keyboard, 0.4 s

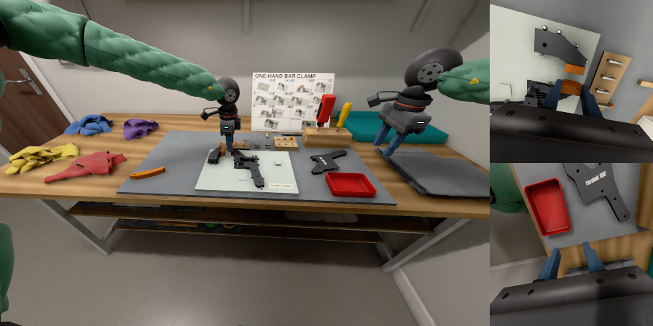R 427 280 424, 0 100 0, 6 0 100, 43. L -61 365 570, 0 100 0, 6 0 100, 35. Base. Head 3 38. Camera 434, 0 63 78, 100 0 0

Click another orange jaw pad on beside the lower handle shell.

L> f1 s1 x12
